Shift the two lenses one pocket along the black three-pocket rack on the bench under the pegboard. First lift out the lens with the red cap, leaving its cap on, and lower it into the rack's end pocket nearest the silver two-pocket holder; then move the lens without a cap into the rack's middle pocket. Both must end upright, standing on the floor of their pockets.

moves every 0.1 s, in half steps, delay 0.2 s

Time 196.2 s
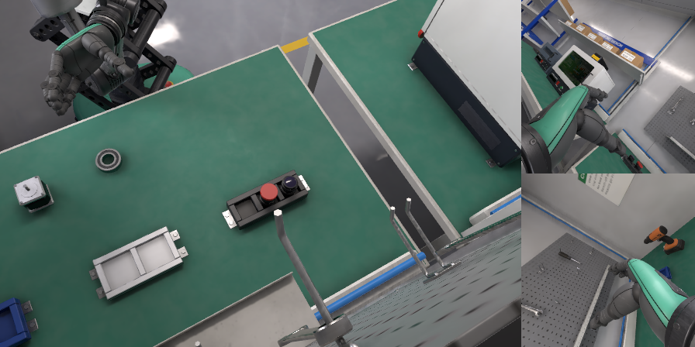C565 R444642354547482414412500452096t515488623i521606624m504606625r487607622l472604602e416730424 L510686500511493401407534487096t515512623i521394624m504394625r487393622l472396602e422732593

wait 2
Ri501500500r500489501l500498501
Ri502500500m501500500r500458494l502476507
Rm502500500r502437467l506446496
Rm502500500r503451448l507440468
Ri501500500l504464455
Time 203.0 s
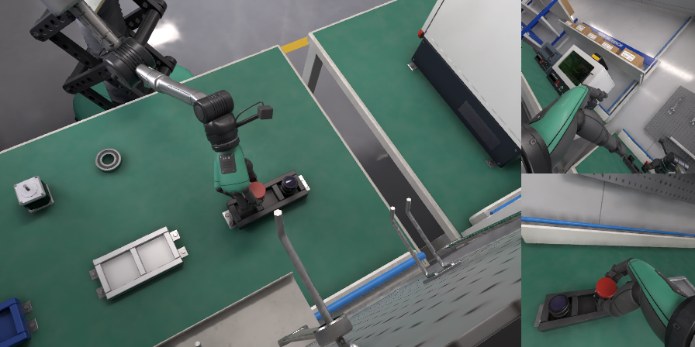C565 R512723342541591492497493400027t515525624i524568625m506566625r491541558l479540553e434717422 L510686500511492401407534487096t515512623i521394624m504394625r487393622l472396602e422732593

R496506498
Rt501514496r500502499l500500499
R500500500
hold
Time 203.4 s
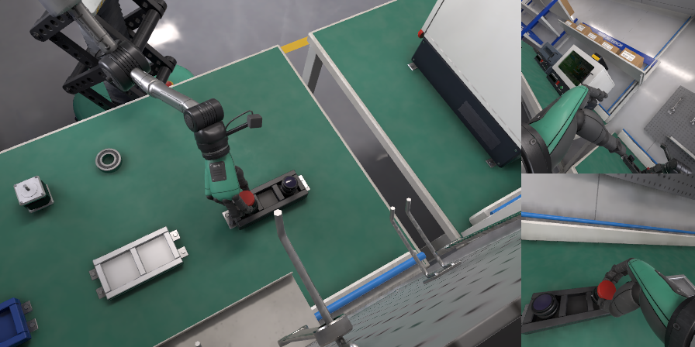C565 R508727339541591493497493400027t515525624i524567625m506567625r490541557l478542551e431719422 L510686500511493401407534487096t515512623i521394624m504394625r487393622l472396602e422732593

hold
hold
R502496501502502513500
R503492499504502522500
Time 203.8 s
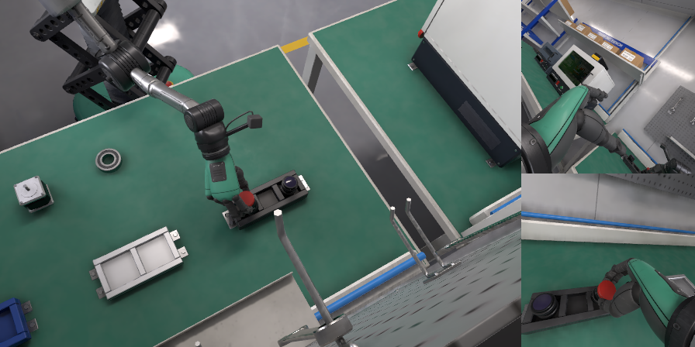C565 R508727339541591493497493400027t515525624i524567625m506567625r490543556l478542551e431719422 L510686500511493401407534487096t515512623i521394624m504394625r487393622l472396602e422732593

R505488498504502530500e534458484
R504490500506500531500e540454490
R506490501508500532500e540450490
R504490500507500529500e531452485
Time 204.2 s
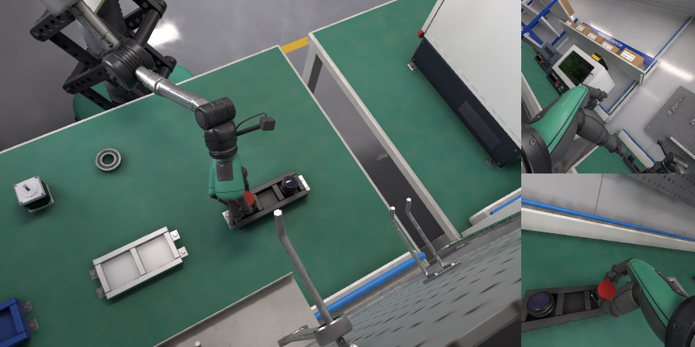C565 R508727339527596495497495400027t515525624i524567625m506567625r490543556l478542551e435715419 L510686500511493401407534487096t515512623i521394624m504394625r487393622l472396602e422732593

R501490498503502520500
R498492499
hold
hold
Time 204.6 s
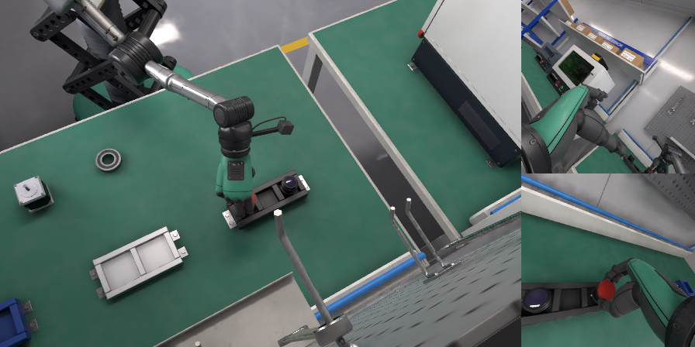C565 R508725339511599498497498400027t515525624i524567625m506567625r490543556l478542551e441706417 L510686500511493401407534487096t515512623i521394624m504394625r487393622l472396602e422732592

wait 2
R502502501
R503506499t500514497m500493497
R501510498
R500510500
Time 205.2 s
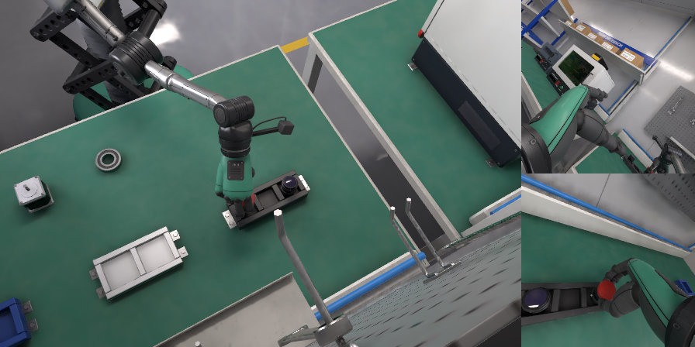C565 R508725339510599498497498400027t515525624i524567625m506567625r490543556l478542551e442705417 L510686500511493401407534487096t515512623i521394624m504394625r487393622l472396602e422732592

R499512502
R500510500
R500510500
R500510500
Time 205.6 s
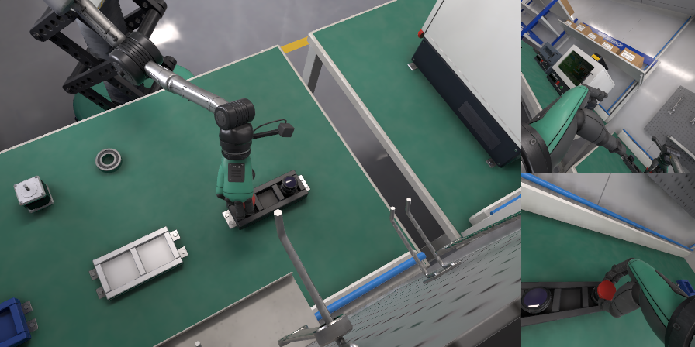C565 R508727339510599498497498400027t515525624i524567625m506567625r490543556l478542551e441706417 L510686500511493401407534487096t515512623i521394624m504394625r487393622l472396602e422732592

R499512502
R500510500
R500510500
R498510499
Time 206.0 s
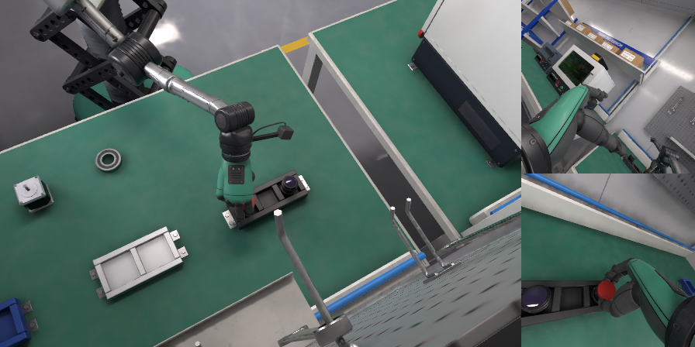C565 R508730339510599498497498400027t515525624i524567625m506567625r490543556l478542551e441707417 L510686500511493401407534487096t515512623i521394624m504394625r487393622l472396602e422732592

R497512501
R500498500t501514497i500494499
hold
hold
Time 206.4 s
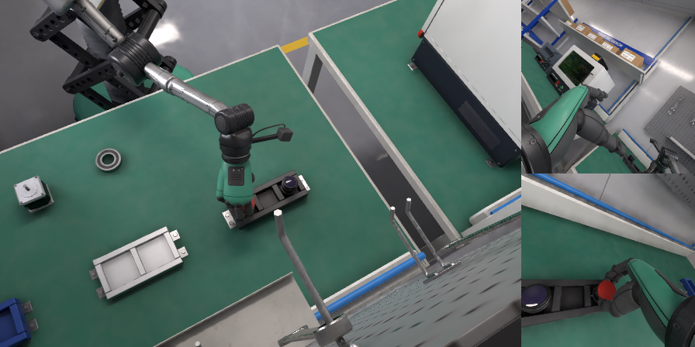C565 R508732339510599498497498400027t515525624i524567625m506566625r490543556l478542551e440707418 L510686500511492401407534487096t515512623i521394624m504394625r487393622l472396602e422732592

hold
hold
hold
hold
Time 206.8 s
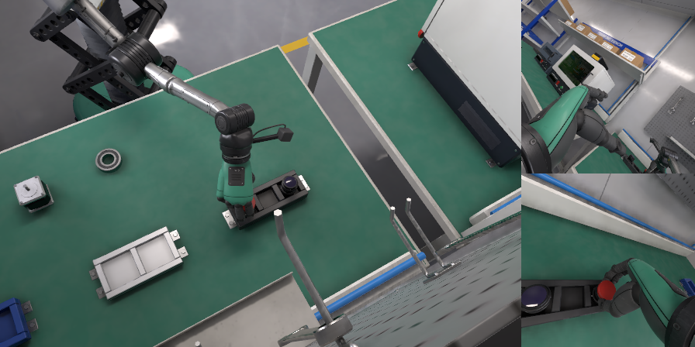C565 R508731339510599498497498400027t515525624i525567626m506567625r490543556l478542551e441707417 L510686500511493401407534487096t515512623i521394624m504394625r487393622l472396602e422732592

R499500502t501511498i499495499m499494498
Rt500504499i500498499m500498499
Rt500499500i500501500m500501500
Rt500499500
Rt500499500i500502500m500502500
Rt500498500i500503500m500502500
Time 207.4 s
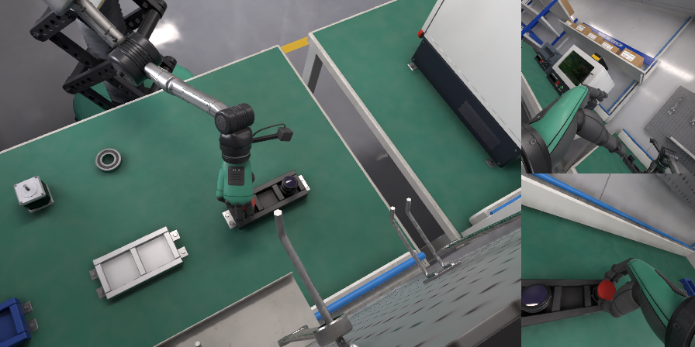C565 R508731339510599498497498400029t515523624i525567625m506568625r490543556l478542551e441707418 L510686500511492401407534487096t515512623i521394624m504394625r487393622l472396602e422732592

Rt500495500i500506500m500505500r500499501l500500501
Rt500496500m500505500r500498504l500499503
Rt500498500i499503500r500499503l501497504
Rr500499506l500499504
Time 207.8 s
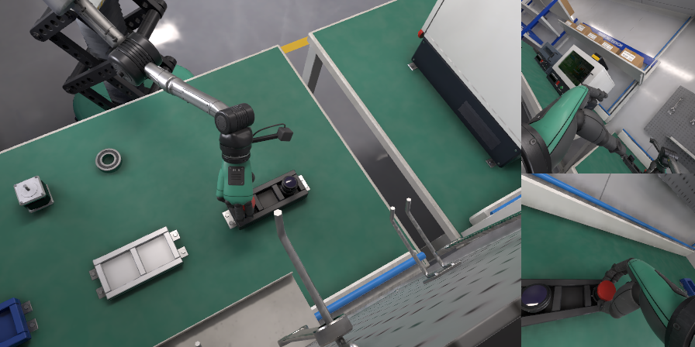C565 R508732339510599498497498400035t515521624i525571626m506571625r490543556l478542551e441707418 L510686500511493401407534487096t515512623i521394624m504394625r487393622l472396602e422732592

R498498499t500499500i499502500m500502500l501500502
R498492499t500495500i500506500m500506500l501500502
R500484500r500500502l500500502
R500466500r500500502l500500502
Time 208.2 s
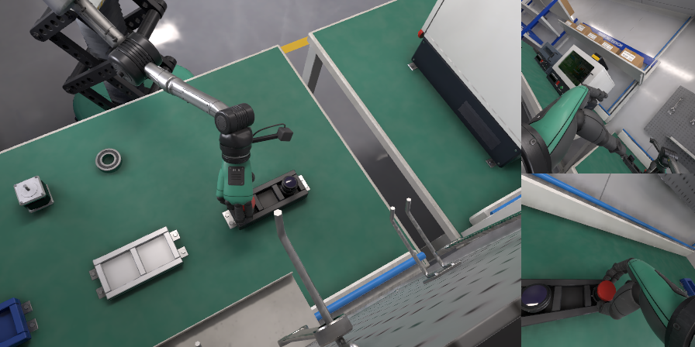C565 R508731339510599498497498400041t515518624i524575626m506575625r490541562l478540555e441707418 L510686500511493401407534487096t515512623i521394624m504394625r487393622l472396602e422732592

R502450501r500500502l500500502
R513440509498498495500
R526442523498498487500r500499501l500500501
R544464537496498482500l501500501
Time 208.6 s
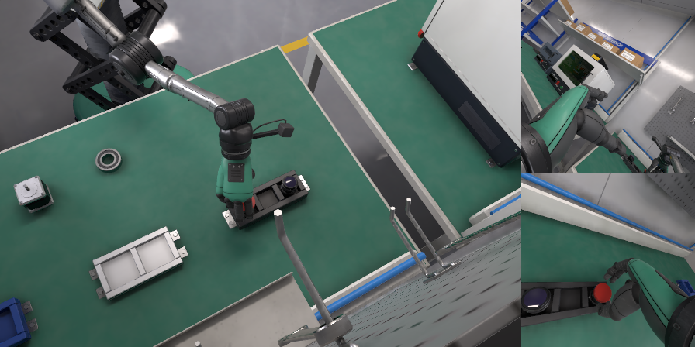C565 R508726339510599498497498400051t514514624i524580626m506580625r490541565l478540558e442705417 L510686500511493401407534487096t515512623i521394624m504394625r487393622l472396602e422732592

R555488545493500478500
R562506549494500477500
R560508548494498477500
R550508538497498480500
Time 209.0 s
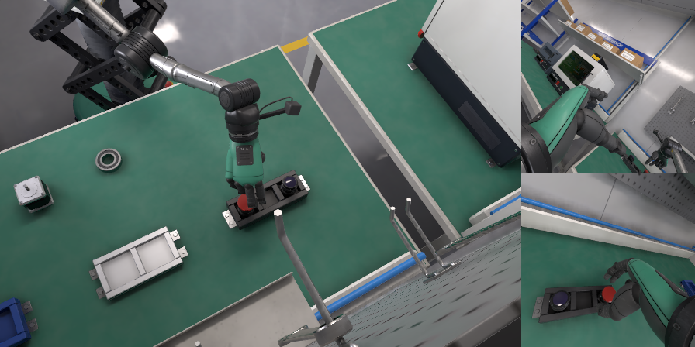C565 R516718345521598495497496400051t515514624i524580626m506580625r490540566l479539559e445705421 L510686500511492401407534487096t515512623i521394624m504394625r487393622l472396602e422732592

R535506528497500485500
R519502515
R510500507
hold
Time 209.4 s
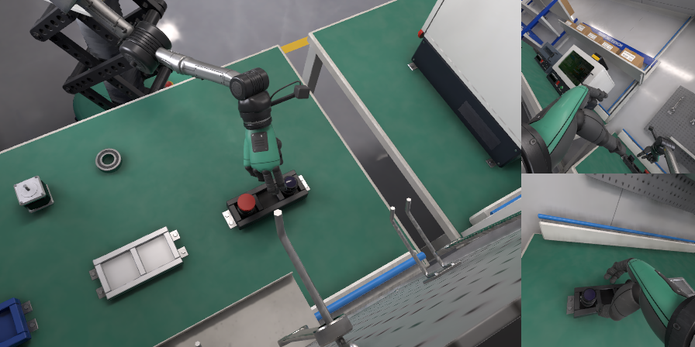C565 R527719353535594493497493400051t515514624i524580626m506580625r490540566l479539559e446708427 L510686500511493401407534487096t515512623i521394624m504394625r487393622l472396602e422732592

R501500503
hold
hold
hold
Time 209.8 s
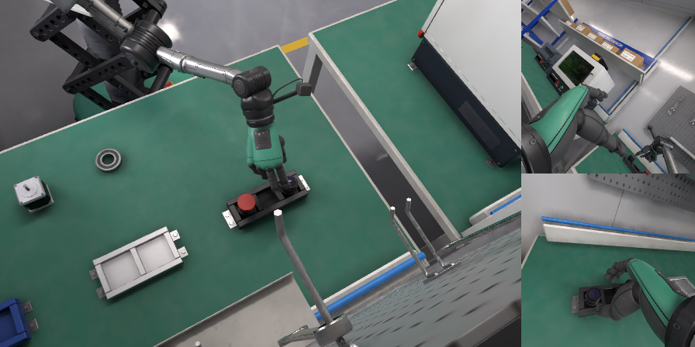C565 R528719354536593492497493400051t515514624i524580626m506580625r490540566l479539559e446708428 L510686500511492401407534487096t515512623i521394624m504394625r487393622l472396602e422732592

R508512498
R518528496
R522542496
R522548498
R514544499
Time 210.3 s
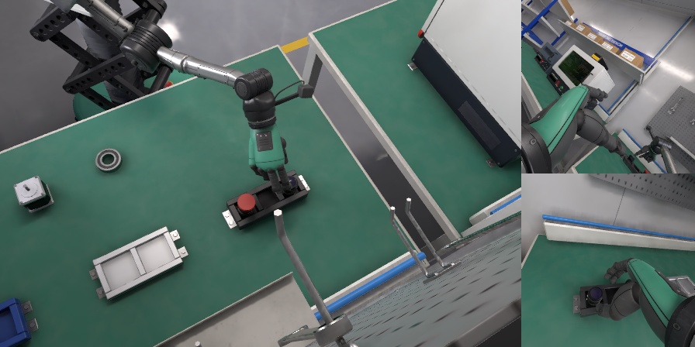C565 R529721354536593492497493400051t515514624i524580626m506580625r490540566l479539559e446707428 L510686500511492401407534487096t515512623i521394624m504394625r487393622l472396602e422732592

R505534498t500503500i500497500m500498500
R500520500t500509500i500491500m500492500
Rt500512500i500488500m500488500
R500502500t500511500i500487500m500488500
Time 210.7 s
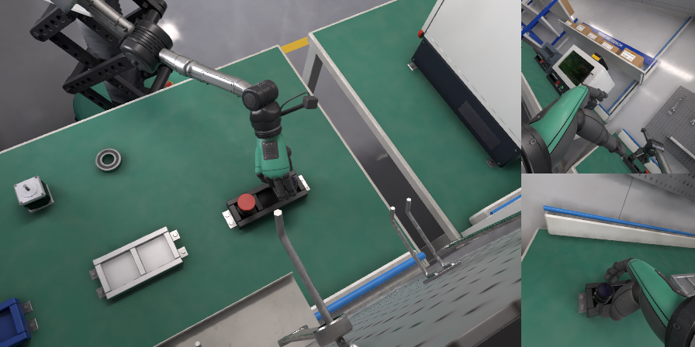C565 R533730354536593492497493400051t515514624i524580626m506580625r490540566l479539559e446707427 L510686500511493401407534487096t515512623i521394624m504394625r487393622l472396602e422732592

Rt500510500i500494500m500489500
Rt501501499i499498499m500501499
Rt501507497i499497498m500500498r500501498l500500498
Rt501513496i499494498m500497498r500500497
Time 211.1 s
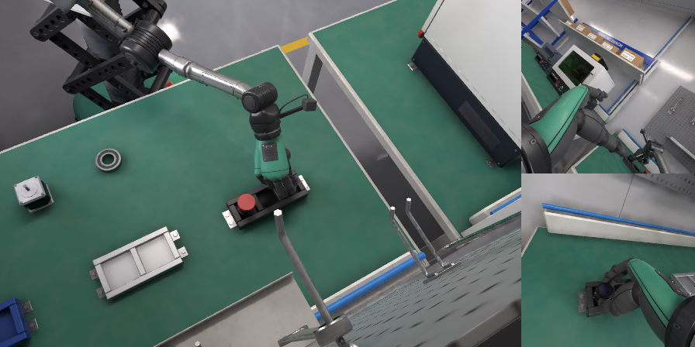C565 R533732353536593492497493400028t514524625i525568626m506567626r490540566l479539559e446707427 L510686500511492401407534487096t515512623i521394624m504394625r487393622l472396602e422732592

R500494500r500500497l500500497
R500484500i499492499m500495499r500500497
R500468500t502512497i499491498m500494498r500500497l501501498
R500456500r500500497l501501498
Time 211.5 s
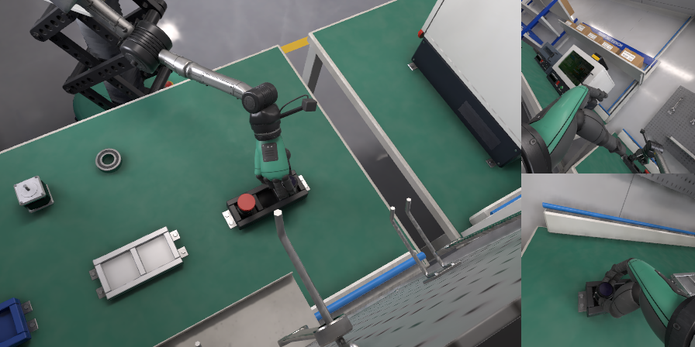C565 R533732354536593492497493400027t514526624i524568625m506568625r490540563l479540557e446707427 L510686500511493401407534487096t515512623i521394624m504394625r487393622l472396602e422732592

R493452496500498500500r500500497l500501498
R481458490e494500490
R463470480t502513497r500501497l500500498
R449486473
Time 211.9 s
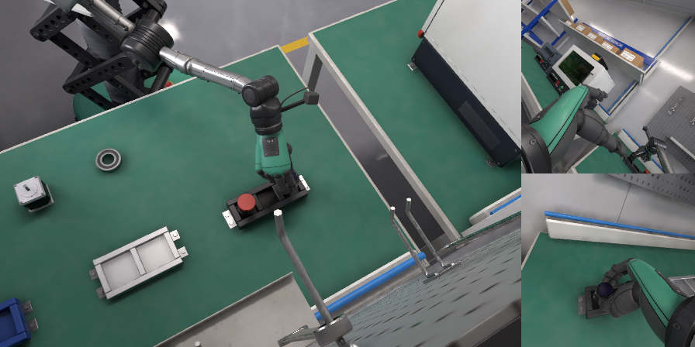C565 R533725353536593492497493400027t514525624i525567625m507567624r490540560l479541554e447705427 L510686500511492401407534487096t515512623i521394624m504394625r487393622l472396602e422732592

R447504472l500501498
R456518476r499501499
R472522485
R488516493
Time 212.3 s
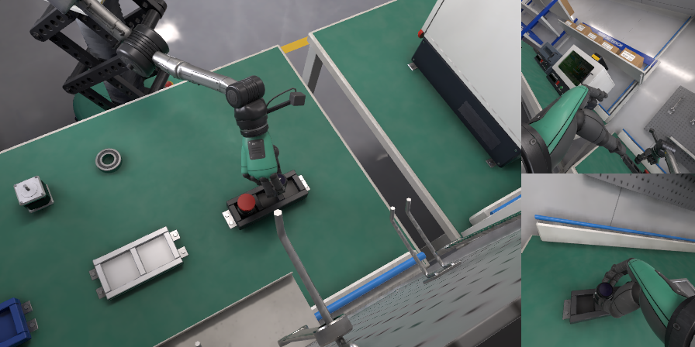C565 R524721349536593493498493400027t514525624i525567625m507567624r490541557l479541552e443709425 L510686500511493401407534487096t515512623i521394624m504394625r487393622l472396602e422732593

R496506498r500502499
R499502502
hold
hold
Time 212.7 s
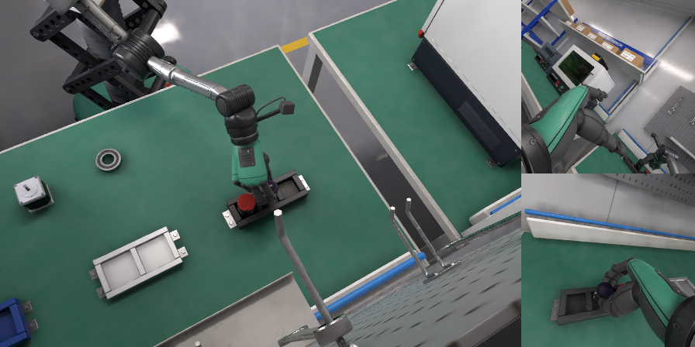C565 R521725346536593493498493400027t514525624i525567625m507567624r490542556l478542551e441712425 L510686500511493401407534487096t515512623i521394624m504394625r487393622l472396602e422732593

hold
R500504500
R500510500
R500518500
R500520500
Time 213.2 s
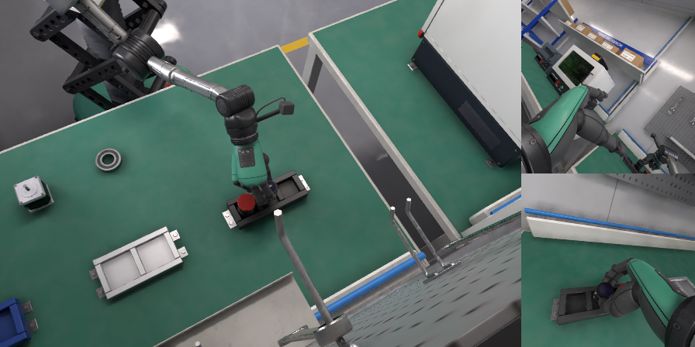C565 R520726347536593493498493400027t514525624i525567625m507567624r490543556l478542551e441712425 L510686500511493401407534487096t515512623i521394624m504394625r487393622l472396602e422732593

R500522500
R500520500
R500516500
R499510502
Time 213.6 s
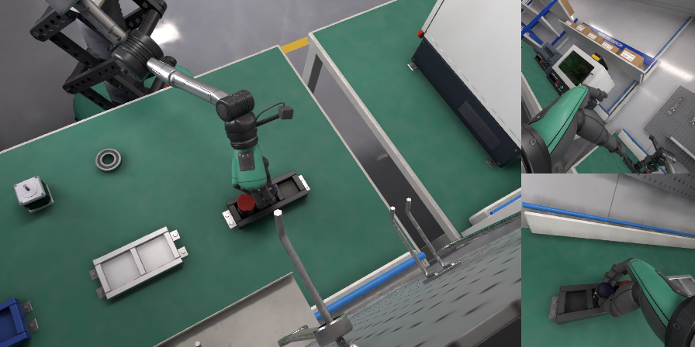C565 R521730346536593493498493400027t514525624i525567625m507567624r490543556l478542551e440713425 L510686500511493401407534487096t515512623i521394624m504394625r487393622l472396602e422732593

R497504501
hold
hold
hold
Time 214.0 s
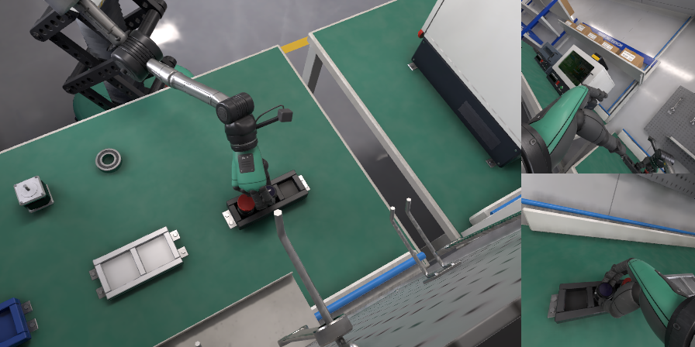C565 R520732347536593493498493400027t514525624i525567625m507567624r490543556l478542551e439714426 L510686500511493401407534487096t515512623i521394624m504394625r487393622l472396602e422732593

R500500500t502507499i499496499m500498499
Rt499500500i500499500m500499500
Rt500499500i500501500m500501500
Rt500499500i500502500m500502500
Rt500499500
hold
R500490500t500495500i500506500m500505500r500499501l500500501
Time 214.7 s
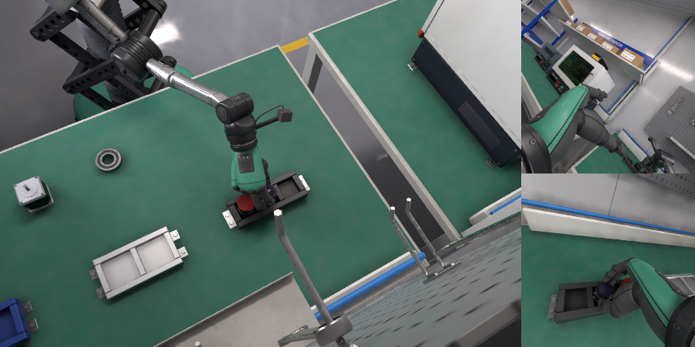C565 R520732347536593493498493400031t514523624i525569625m507569625r490543556l478542551e439714426 L510686500511493401407534487096t515512623i521394624m504394625r487393622l472396602e422732593

R500474500t500492500i500509500m500508500r500498504l501498503
R497450501t501494500i499507500m500507501r500499503l500499503
R491430504m500504501r500499506l500498505
R476420515t500497500i499503500m500504500l500499503
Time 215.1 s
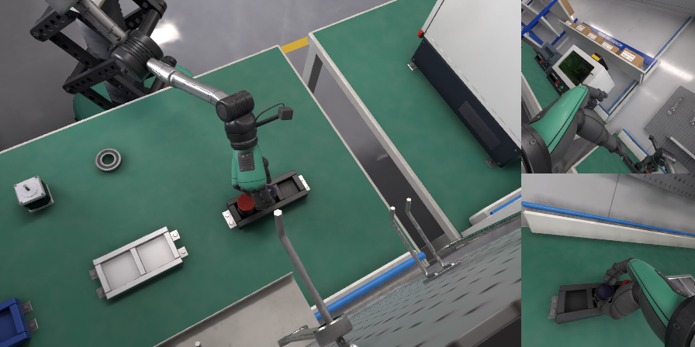C565 R520729347536593493498493400044t514517624i525577626m507575625r490542558l479541553e440714425 L510686500511493401407534487096t515512623i521394624m504394625r487393622l472396602e422732593

R454424525t500492500i500508500m500509500l500500503
R436440534t500487500i500513500m500513500r500500502l501500502
R428452536t500489500r500500502l501499502
R437466532l500500501
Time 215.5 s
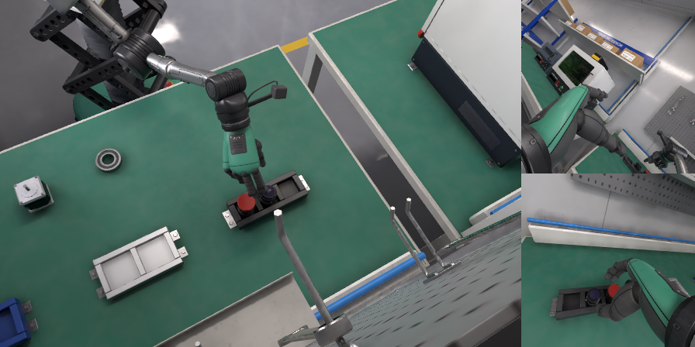C565 R514714350536593492498493400058t515511624i524584626m507584625r490541563l478540557e441713426 L510686500511492401407534487096t515512623i521394624m504394625r487393622l472396602e422732593

R454476523r500499501l500500501e484520505
R472486514r500499501
hold
hold
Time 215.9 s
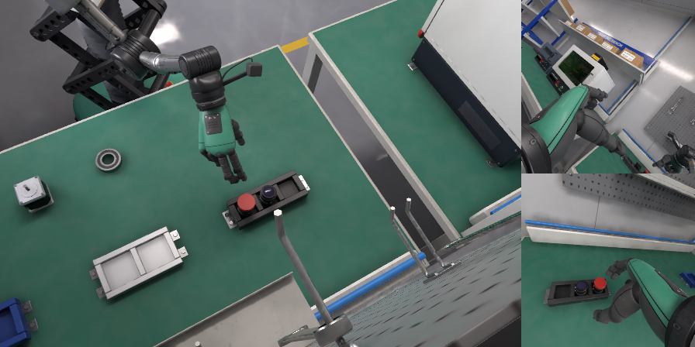C565 R503707356536593492498493400074t515502624i524591626m507591625r490540565l478539559e438718429 L510686500511493401407534487096t515512623i521394624m504394625r487393622l472396602e422732593

hold
hold
hold
hold
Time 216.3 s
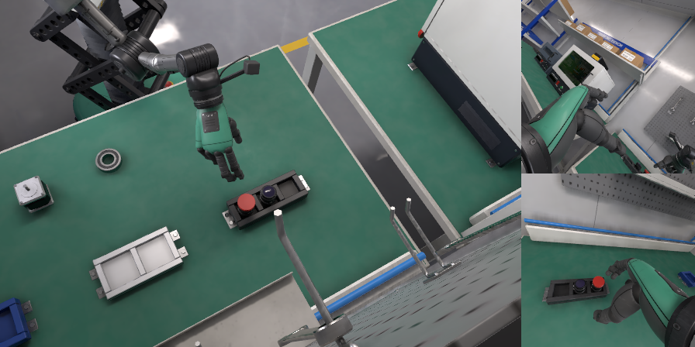C565 R502707356536593493498493400074t515502624i524592626m507591625r490540566l478539559e437719429 L510686500511493401407534487096t515512623i521394624m504394625r487393622l472396602e422732592

hold
hold
hold
hold
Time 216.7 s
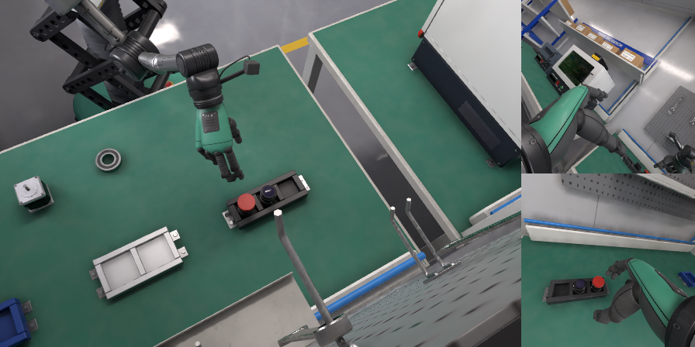C565 R502707356536593493498493400074t515502624i524592626m507591625r490540566l478539559e437719429 L510686500511493401407534487096t515512623i521394624m504394625r487393622l472396602e422732592

done
